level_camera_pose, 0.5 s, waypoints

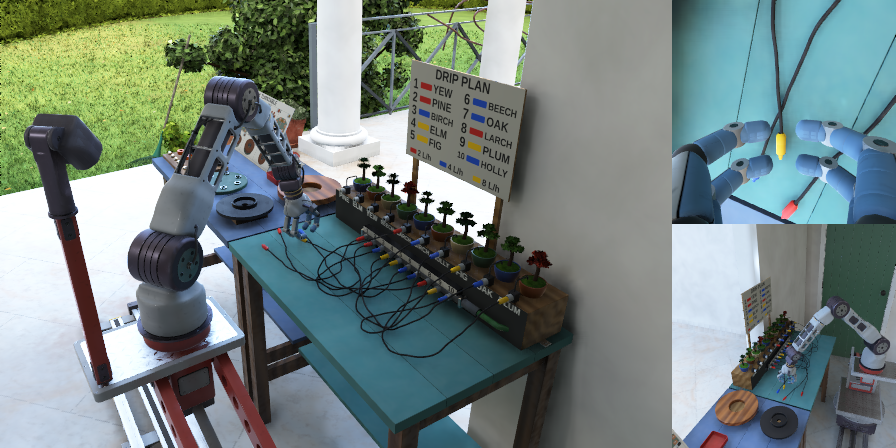R -100 874 1634, 20 98 9, -64 20 -74, 21, tips 19 -19 130, 18 18 131, -18 19 131, -18 -19 131. Base. Camera 915, 0 46 89, 100 0 0
R475719659520598509436520426021t500500500i500500500m500500500r500500500 B500500500

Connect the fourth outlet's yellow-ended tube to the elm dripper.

R477720659523597509436522426021t500499500m500501500r500499500
